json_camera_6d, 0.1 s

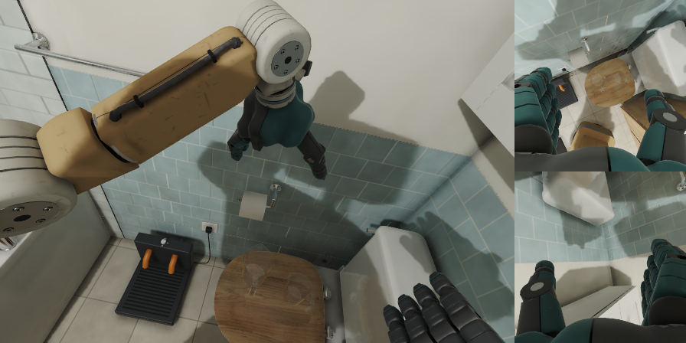R 288 251 325, 43 -4 90, -66 -69 29, 156, tips 0 -96 181, 43 93 184, 14 93 184, -14 93 184, -43 93 184. L 50 -40 538, 12 44 89, 86 41 -32, 155, tips 0 92 180, 43 -89 184, 14 -89 184, -14 -89 184, -43 -89 184. Camera 1067, 15 -69 -71
{"right": {"position": [0.288, 0.251, 0.325], "rotation": [-0.611, 0.724, 0.321, -0.663, -0.689, 0.292], "gripper": 0.156, "thumb": [0.000, -0.096, 0.181], "index": [0.043, 0.093, 0.184], "middle": [0.014, 0.093, 0.184], "ring": [-0.014, 0.093, 0.184], "little": [-0.043, 0.093, 0.184]}, "left": {"position": [0.050, -0.040, 0.538], "rotation": [0.503, -0.801, 0.324, 0.856, 0.409, -0.317], "gripper": 0.155, "thumb": [0.000, 0.092, 0.180], "index": [0.043, -0.089, 0.184], "middle": [0.014, -0.089, 0.184], "ring": [-0.014, -0.089, 0.184], "little": [-0.043, -0.089, 0.184]}}

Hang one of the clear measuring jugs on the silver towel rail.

{"right": {"position": [0.288, 0.249, 0.324], "rotation": [-0.609, 0.724, 0.323, -0.664, -0.688, 0.291], "gripper": 0.156, "thumb": [0.000, -0.096, 0.181], "index": [0.043, 0.093, 0.184], "middle": [0.014, 0.093, 0.184], "ring": [-0.014, 0.093, 0.184], "little": [-0.043, 0.093, 0.184]}, "left": {"position": [0.049, -0.034, 0.545], "rotation": [0.503, -0.801, 0.324, 0.856, 0.409, -0.317], "gripper": 0.156, "thumb": [0.000, 0.092, 0.181], "index": [0.043, -0.090, 0.183], "middle": [0.014, -0.090, 0.183], "ring": [-0.014, -0.090, 0.183], "little": [-0.043, -0.090, 0.183]}}
